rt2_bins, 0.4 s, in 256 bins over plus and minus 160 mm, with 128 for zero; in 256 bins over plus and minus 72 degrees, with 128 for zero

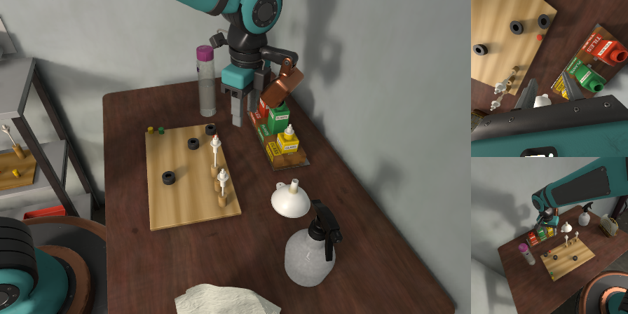R 602 -6 116, 0 0 -100, 90 44 0, 49. Camera 291 -460 522, 39 60 -70, 85 -52 2

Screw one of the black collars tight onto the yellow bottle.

0 90 157 113 128 128 185 140
